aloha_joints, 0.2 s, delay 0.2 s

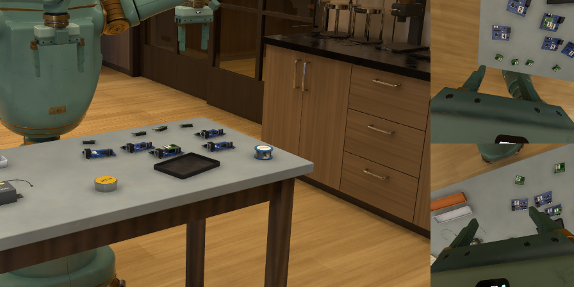R joints 127 31 -100 102 -100 107 -142, 466 -113 238, -3 2 -100, 6 100 2, 110. L joints 140 60 -111 104 153 -121 82, 464 327 271, 1 -1 -100, -3 -100 1, 70. Torso joints 264. Camera 2088 -771 594, -77 56 -31, 58 81 3
[2.438, 1.048, -1.936, 1.818, 2.664, -2.108, 1.425, 0.64, 2.208, 0.541, -1.745, 1.786, -1.746, 1.868, -2.473, 1.00, 0.264]

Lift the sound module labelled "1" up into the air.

[2.260, 0.892, -1.826, 1.783, 2.498, -1.887, 1.295, 0.46, 2.086, 0.456, -1.703, 1.585, -1.692, 1.818, -2.311, 1.00, 0.263]
